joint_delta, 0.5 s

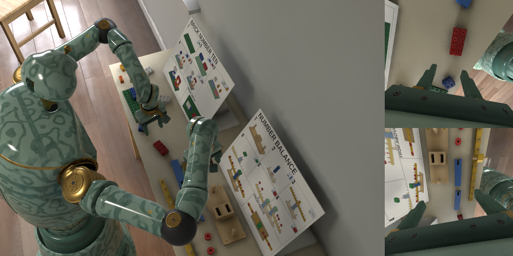R joints 128 62 -105 116 -113 111 -77, 458 -293 215, 0 1 -100, -100 -5 0, 110. L joints 112 17 -112 109 115 -83 28, 434 35 71, 1 1 -100, -100 -7 -1, 55. Torso joints 226. Base. Camera 94 -888 1374, 29 52 -80, 86 -51 -2

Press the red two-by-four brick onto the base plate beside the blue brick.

R457646475444418493663500 L460381498411482521561500 B500500500
